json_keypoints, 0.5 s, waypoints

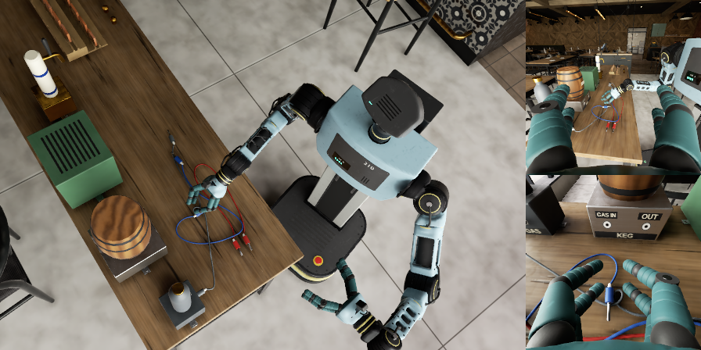R 472 -340 81, 80 -14 -58, -17 -99 0, 25, tips 19 -21 131, 19 21 131, -19 21 131, -19 -21 131. L 472 141 406, -15 -99 -7, -99 15 -2, 112, tips 19 66 131, 19 -66 131, -19 -66 131, -19 66 131. Base. Camera 869 61 1683, -37 -17 -91, -64 76 12
{"right": {"points": [375.5, -322.7, 150.0, 475.8, -317.3, 80.6, 468.0, -362.0, 80.7], "thumb": [18.5, -21.1, 131.1], "index": [18.6, 20.6, 131.1], "middle": [-18.6, 21.4, 130.7], "ring": [-18.6, -21.3, 130.9]}, "left": {"points": [490.4, 259.8, 413.9, 407.2, 151.6, 404.4, 537.3, 131.4, 406.6], "thumb": [18.6, 66.1, 131.0], "index": [18.6, -66.2, 131.0], "middle": [-18.6, -66.2, 131.0], "ring": [-18.6, 66.1, 131.0]}, "base": [0.0, 0.0, 0.000]}

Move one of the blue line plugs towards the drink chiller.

{"right": {"points": [378.3, -319.8, 138.0, 478.6, -311.9, 68.8, 471.8, -356.6, 68.5], "thumb": [18.5, -20.7, 131.1], "index": [18.6, 20.8, 131.2], "middle": [-18.6, 21.0, 130.6], "ring": [-18.6, -21.4, 130.9]}, "left": {"points": [491.4, 260.0, 414.0, 408.1, 151.8, 404.4, 538.3, 131.6, 406.8]}}
